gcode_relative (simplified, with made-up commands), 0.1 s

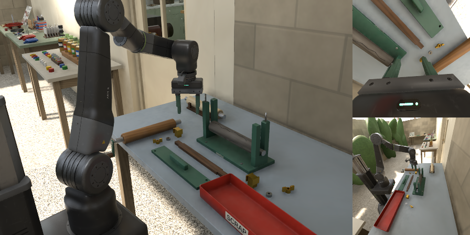R 526 70 143, 0 1 -100, -64 77 1, 58. Base. Camera -257 -797 619, 59 71 -40, 75 -66 -6

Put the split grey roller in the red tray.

G91 G1 X8.4 Y-21.4 Z0.6 A-0.3 B0.3 C5.7 S57.9
